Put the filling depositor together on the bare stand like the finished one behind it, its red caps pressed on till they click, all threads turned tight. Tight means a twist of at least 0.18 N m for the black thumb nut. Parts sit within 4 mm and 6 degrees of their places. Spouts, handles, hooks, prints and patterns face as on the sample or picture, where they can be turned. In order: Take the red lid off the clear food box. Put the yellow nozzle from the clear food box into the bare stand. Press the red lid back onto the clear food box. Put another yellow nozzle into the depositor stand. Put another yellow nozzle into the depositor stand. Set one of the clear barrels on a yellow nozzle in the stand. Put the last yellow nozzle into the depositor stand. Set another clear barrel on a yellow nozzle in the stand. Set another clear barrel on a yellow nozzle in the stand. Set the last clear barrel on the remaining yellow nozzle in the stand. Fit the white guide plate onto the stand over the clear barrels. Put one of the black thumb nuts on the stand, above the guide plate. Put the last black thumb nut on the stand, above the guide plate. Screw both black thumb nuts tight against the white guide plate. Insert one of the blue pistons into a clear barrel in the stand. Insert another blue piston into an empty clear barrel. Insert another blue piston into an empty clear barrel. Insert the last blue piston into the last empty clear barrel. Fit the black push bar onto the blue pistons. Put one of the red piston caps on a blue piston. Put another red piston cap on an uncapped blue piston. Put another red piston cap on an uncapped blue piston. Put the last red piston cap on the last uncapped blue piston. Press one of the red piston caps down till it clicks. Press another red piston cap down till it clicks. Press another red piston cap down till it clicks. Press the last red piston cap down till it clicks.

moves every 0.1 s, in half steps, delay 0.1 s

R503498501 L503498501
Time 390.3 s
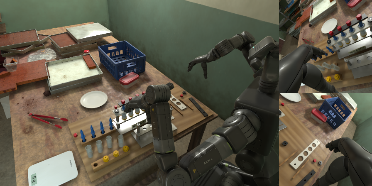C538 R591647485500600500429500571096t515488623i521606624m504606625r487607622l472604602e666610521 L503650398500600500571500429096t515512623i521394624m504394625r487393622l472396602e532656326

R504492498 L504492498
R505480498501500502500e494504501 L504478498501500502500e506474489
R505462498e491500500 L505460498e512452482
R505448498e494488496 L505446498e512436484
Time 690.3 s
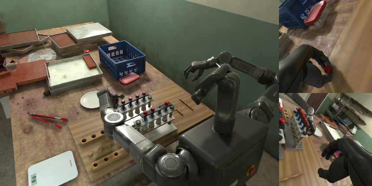C538 R580654482466594506407466517030t515524624i523569625m507569625r490540566l479539560e683634437 L459715483507600503489504401016t515470624i524439625m506439625r490460566l479461560e473653385

Lt502477491i498513495r500500497l501500497
L500496496t502480493i498512496m500510496r500500497
Lt501482494m500509497r500500497l501499497
Lt501483494i498511496m500508497r500500497
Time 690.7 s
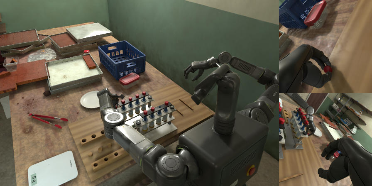C538 R580654482466594506407466517030t515524624i523569625m507569625r490540566l479539560e683634437 L460715483507600503489504401012t515468623i524440625m506441624r490460563l479461557e473653384

Lt501486496i498508498m500506498r500500497l500500498
Lt501490497i499506498m500504498r500499497l500500498
L500478496t501494499i499504499m500503499l500500498
L500442496t500496499i499503499m500502499r500499498l500499498
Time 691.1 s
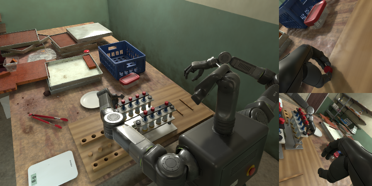C538 R580654482466594506407466517030t515524624i523569625m507569625r490540566l479539560e683634437 L459715483507600503489504401013t515468624i524440625m507440625r490460559l479460554e473653384

L506408493t500497499i499503499m500501499r500499499
L515390485r500499500l500499500e470430476
L527386477t501495499l500500501e468420466
L539388470499498498500t501491498i499504499m500503499e470418461
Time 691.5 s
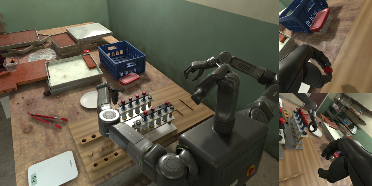C538 R580654482466594506407466517030t515524624i523569625m507569625r490540566l479539560e683634437 L461700482507600503489504401015t514470624i524440625m507440625r490458557l479459552e468644381

L551396462t502486496i499507498m499506498
L559402454500498500500r499499499l500499499
L565408449500498500500i499508498r499499498
L571416447500496500500t501489497m500505498l500499498e490432457
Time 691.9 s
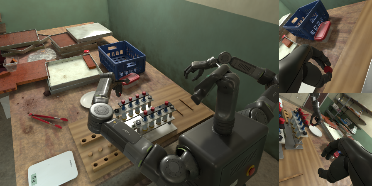C538 R580654482466594506407466517030t515524624i523569625m507569625r490540566l479539560e683635437 L470679475507600503491504400013t515469624i524440625m506440625r490458558l478459553e462628372

L576424445t501490498i499507498e497430458
L581430440499498498500t501491498i499506498m500504499e502432460
L584438437499496498500t501493498i499504498m500502499
L585444436t501495499i499503499m500501500l501500501
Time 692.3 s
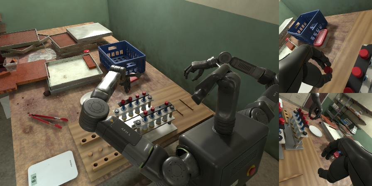C538 R580654482466594506407466517030t515524624i523569625m507569625r490540566l479539560e683634437 L485664464507600504493504400014t515469624i524441626m506441625r490457556l478458551e461614362

L587452435499496498500t501496499r500501502l501501502
L591458434499496498500t501497499i499503499r500501503e516448471
L595466432500496500500t500498499i499503499m500501499r500501503l501501503e522446475
L596474429498496501500t500498500r500501503e527448482
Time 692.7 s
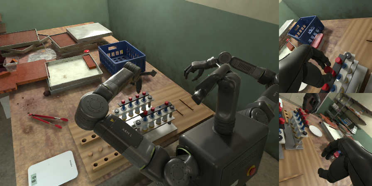C538 R580654482466594506407466517030t515524624i523569625m507569625r490540566l479539560e683634437 L503654452507600504496504400015t515470624i524440626m506440625r490458558l478459552e462603355

L596488429t500495499l500501502e527454486
L596504429499496498500t501490498i499504499m500503500r501500500e529456492
L581530440t501489497i499505498m500503499r500499498l500500498e528470503
L558558457t501491498m500504499
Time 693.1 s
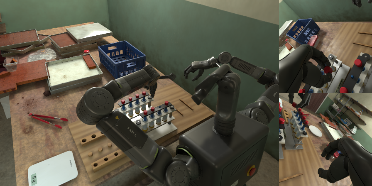C538 R580654482466594506407466517030t515524624i523569625m507569625r490540566l479539560e683634437 L522652438507600504499504400015t514470624i524440625m506440625r490459561l478460555e468593351

L533562475t501494499i500505499m500503499r500499497
L512536488t501495499i500504499m500502499l500499499
L502508495500498500500t501496499r500500499
Lt501496499i499503499m500501499r500501502l501500501
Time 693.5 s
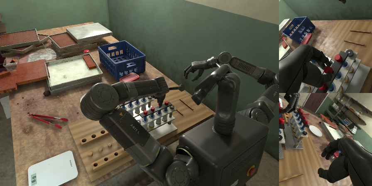C538 R580654482466594506407466517030t515524624i523569625m507569625r490540566l479539560e682634437 L530662433507600504499504400014t514470624i524440626m506440625r490458558l478459553e470592354

Lt501497499i499502499r500501503l501501502
L499498498t500498499r500501503l501501503
L500506500i500502500m500500501r500501503l500501503
L500514500502500499500t501494499i500503500m500501500
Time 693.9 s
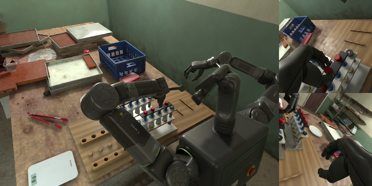C538 R580654482466594506407466517030t515524624i523569625m507569625r490540566l479539560e682634437 L530662432507600504500504400015t515471624i524440625m506440625r490459560l479460554e470592354

L498514501t501489498i499505499m500503499r500500499l500500499
L498508501i499506498m500504498r500500497l501499498
L497506499t501493498i499505498m500503499l501499498
L499506498t501495498i499504498m500502499r500499498l500499498
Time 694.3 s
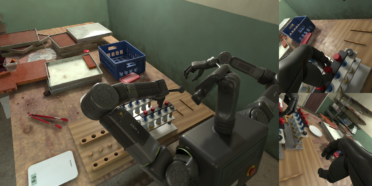C538 R580654482466594506407466517030t515524624i523569625m507569625r490540566l479539560e682634437 L530664433507600504500504400014t514469624i524440626m506440625r490459560l479460554e470593356

L499508498t501496499i499503499l500500499
L501508497t501497500m500501500r500499501l500500501
Lt501495499
hold
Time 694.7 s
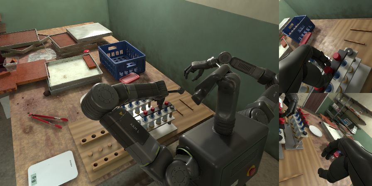C538 R580654482466594506407466517030t515524624i523569625m507569625r490540566l479539560e682634437 L530666433507600504500504400015t514470624i524440626m506440625r490458559l479459553e470594357

L498498496t501496499
Lt501497499r499501501
Lt501498499i499503499l500501501
Lr500501502l500501502
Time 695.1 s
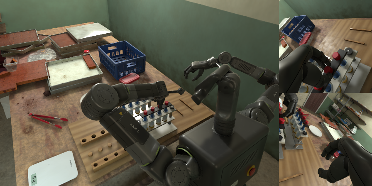C538 R580654482466594506407466517030t515524624i523569625m507569625r490540566l479539560e682634437 L530666433507600504500504400015t515470624i524440626m506440626r490459561l478460555e470594357

Lt500498500r500500502
Lt501494499m500502499r500500501
L499500498t501492499i500504499r500499499l501499499
Lt501493499r500499498l501499498
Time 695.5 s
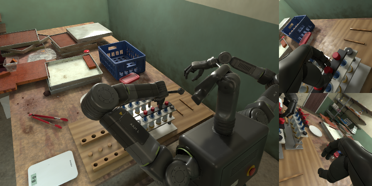C538 R580654482466594506407466517030t515524624i523569625m507569625r490540566l479539560e682634437 L530666433507600504500504400015t515470624i524440626m506441625r490459562l478460556e470594357

Lt500495499r500499498
Lt500497499i499503499m500501499r500500499
Lm500501500
Lt500498500i500501500
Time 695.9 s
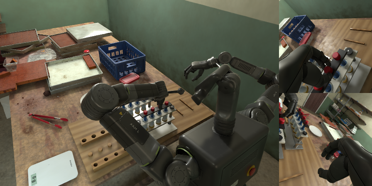C538 R580654482466594506407466517030t515524624i523569625m507569625r490540566l479539560e682634437 L530666433507600504500504400015t514470624i524440626m506440625r490458560l479459555e470594357

Lt500499500i501500500m500500501
Lt500501500i500499500m500499500
Li500498500m500498500
Lt500502500i500497500m500497500
Lt500503500i500497500m500497500
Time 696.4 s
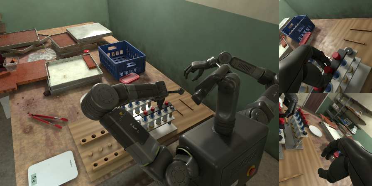C538 R580654482466594506407466517030t515524624i523569625m507569625r490540566l479539560e682634437 L530667433507600504500504400018t514471624i525438626m506439626r490459560l479459555e470594357

Lt501506500i500492500m500492500r500500502l500500502
Lt501504500i499494500l500502503
hold
Lr500500502l500501503
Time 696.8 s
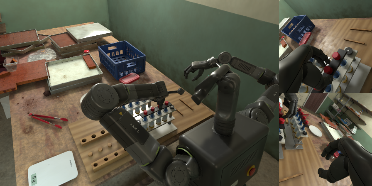C538 R580654482466594506407466517030t515524624i523569625m507569625r490540566l479539560e682634437 L530667433507600504500504400030t515476624i524431626m506431626r490459562l479461557e470594357

hold
Lr500500502
Lt500499500r500500502
hold
Lr500501501
R501494497 L498492496r500501501
R507474501 L496470495502502499500e501486482
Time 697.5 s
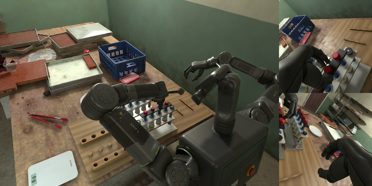C538 R580654482466594506407466517030t515524624i523569625m507569625r490540566l479539560e682635437 L530666433507600504500504400030t515476624i524431626m506430626r490459566l478461559e469594357

R519458509 L490448491506504499500
R541482523 L476444480516510502500
R557524534 L459456468523516503500
R544534526 L449468464529520502500
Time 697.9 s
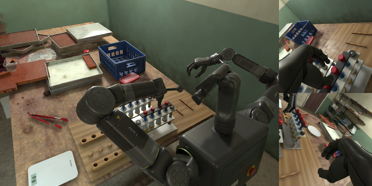C538 R588652486466594506408466517030t515524624i523569625m507569625r490540566l479539560e684636435 L526657430507599513494514401030t515476624i524431626m506430626r490460566l478461559e465593346

L445476465531522501500
L447484464530520500500e448556407
L447490464529520500500e457558407
L450498465528520499500
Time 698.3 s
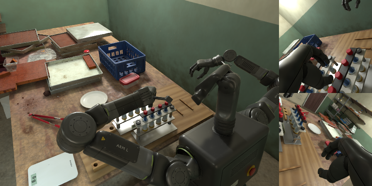C538 R590654488466594506407466517030t515524624i523569625m507569625r490540566l479539560e685637434 L516654425509595530482532407030t515476624i524431626m506430626r490460566l478461559e456602332

R502498499 L453508468527520497500
L471510478518512496500
L486504489
hold
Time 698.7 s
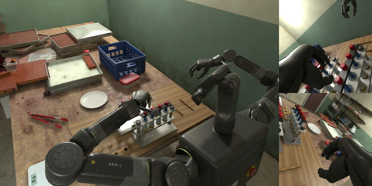C538 R590654488466594506407466517030t515524624i523569625m507569625r490540566l479539560e685637434 L509655421515589543473546415030t515476624i524431626m506430626r490460566l478461559e450615316

hold
L502498499
hold
hold
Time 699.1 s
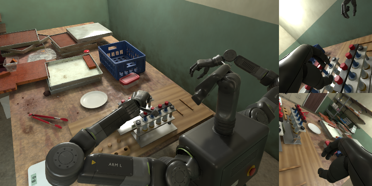C538 R590654488466594506407466517030t515524624i523569625m507569625r490540566l479539560e685637434 L509655421514589543473546415030t515476624i524431626m506430626r490460566l478461559e450615315

hold
Li500499500
Lt515494500i501487500m500495501r500500501
Lt539476492i502462496m500475504r499500517l501502505
Lt549457477i503443484m500444496r496473548l497493529
Lt535443462i502447476m499430479r492422546l486458544
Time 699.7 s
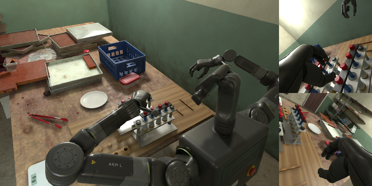C538 R590654488466594506407466517030t515524624i523569625m507569625r490540566l479539560e685637434 L509655421514589543473545415035t533468624i525415626m506422628r490461571l479462561e450615316

Lt502442457i500468480m498451478r494403514l477425524
Lt486461470r496425483l484429498
Lt490485488i500494494m499491492r500476488l494465489
Lt497500501i497507507m499503502r500497497l499490493
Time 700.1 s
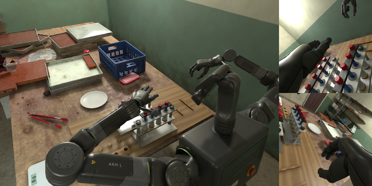C538 R590654488466594506407466517030t515524624i523569625m507569625r490540566l479539560e685637434 L509655421514589543473545415028t562401577i526362603m505354609r483366608l459394598e450615316

Lt499514510i491536523m499537518r501526514l500504503
Lt490527513i491569527m500587506r504568510l508538512
Lt478539508i495578514m502592469r507590475l517571493
Lt468544496i499551502m503560453r506566450l517565466
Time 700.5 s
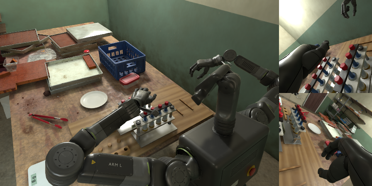C538 R590654488466594506407466517030t515524624i523569625m507569625r490540566l479539560e685637434 L509655421514589543473545415000t555411586i518396625m503396625r484394619l460397600e450615316

Lt476530493r504527457l505535460
Lt486517496r501504482l505508476
Lt494504497i500502499m500501494r500501493l503500493
L498502496t497503498i500505498r500499496l501500495
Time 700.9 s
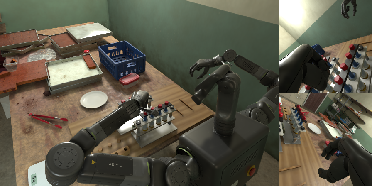C538 R590654488466594506407466517030t515524624i523569625m507569625r490540566l479539560e685637434 L509655421514589543473545415000t524453582i517447626m506456579r490460570l477462565e450615316

L498522495l501499496
L496544491501502502500i500502500m500500499
L496546491
L498536495i500501500
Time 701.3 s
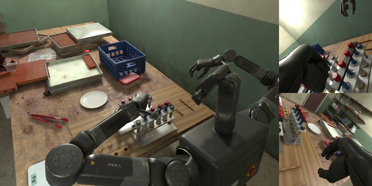C538 R590654488466594506407466517030t515524624i523569625m507569625r490540566l479539560e685637434 L509659420514589543472545415000t521455580i517451625m506456575r490459566l478461560e449618316

L501528497
L501526497
L501528497
L499532498i501504499
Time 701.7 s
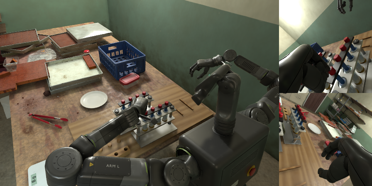C538 R590654488466594506407466517030t515524624i523569625m507569625r490540566l479539560e685637434 L508665420514589544471546416000t521456580i517449626m506456575r490459566l478461559e448622316

L499532498
hold
hold
hold
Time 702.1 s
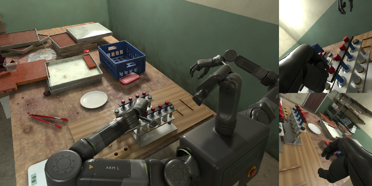C538 R590654487466594506407466516030t515524624i523569625m507569625r490540566l479539560e685637434 L508665419514588546471548417000t521456580i516444627m506456575r490459566l478461559e447624316

Li502510497
Li502511497
Li502512496
L499528503i502514496
L499510503i503515495e504482509
L501488502i503516495
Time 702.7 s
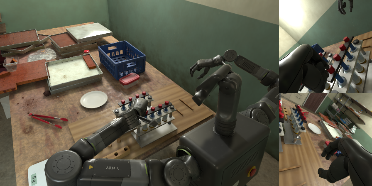C538 R590654488466594506407466516030t515524624i523569625m507569625r490540566l479539560e685637434 L508665419514588546472548417000t521456580i516444627m506456575r490459566l478461559e447624315

L514478511i503515495
L530476519i502512495
L549482527i500503499
L554492529i498499500
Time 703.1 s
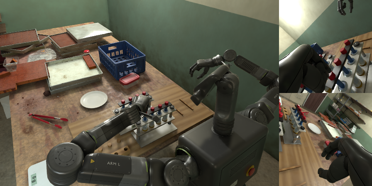C538 R590654488466594506407466517030t515524624i523569625m507569625r490540566l479539560e685638435 L511662422514589543472546416000t521456580i520458622m506456575r490459566l478461559e448619320

L540508522i497495502
L517520508i499498501
L501526497
L498524495i500498501
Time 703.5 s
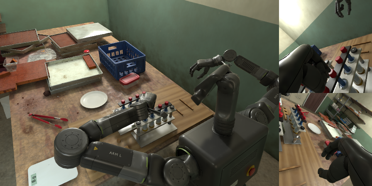C538 R590654488466594506407466517030t515524624i523569625m507569625r490540566l479539560e685637435 L519663427514589543472545415000t521456580i518455624m506456575r490459566l478461559e449619331

L498528496i500498501
L497534499
L497534499i500503499
Li500504499
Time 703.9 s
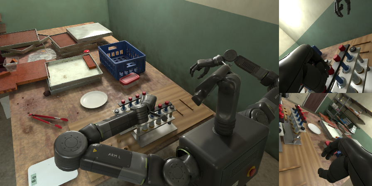C538 R590653488466594506408466516030t515524624i523569625m507569625r490540566l479539560e685637435 L519665426514588545471547417000t521456580i517447626m506456575r490459566l478461559e448622331

L497532503
hold
Li501508498
Li501509497
Li502510497
L497522503
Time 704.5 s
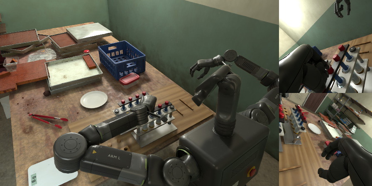C538 R590654487466594506408466516030t515524624i523569625m507569625r490540566l479539560e685637435 L519665425514588546471548417000t521456580i516445627m506456575r490459566l478461559e448623331

L497500503i502511496e506476504
L504482509i502512496
L522476514i502511496
L540478522i500504499
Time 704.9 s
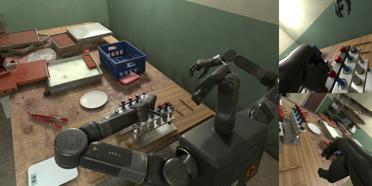C538 R590654488466594506407466517030t515524624i523569625m507569625r490540566l479539560e685637435 L520663427514589544472546416000t521456580i518456623m506456575r490459566l478461559e449619331

L553488527i499497501
L549500527i499495502
L528514514
L507522501i500498501e499516518
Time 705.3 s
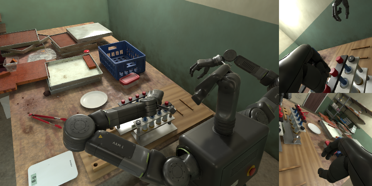C538 R590654488466594506407466517030t515524624i523569625m507569625r490540566l479539560e685637435 L530662433514589543472545415000t521456580i517453624m506456575r490459566l478461559e452617345

L498524495i500499500e497516508
L498526495
L498532496
L499534498i500499500
